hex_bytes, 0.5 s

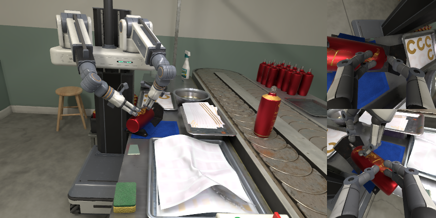R -107 405 931, 71 61 34, 44 -1 -90, 9, tips 0 -14 146, 12 13 147, -12 13 147. L -54 408 1034, -34 82 47, 28 -39 88, 30, tips 0 24 146, 12 -28 148, -12 -19 146. Camera 529, 3 38 92, 100 -7 0

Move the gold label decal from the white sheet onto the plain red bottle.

8017FF801800800800ED5800800800800800800800800800800801801800800800B5D8008008008008417ED8007CD7FC
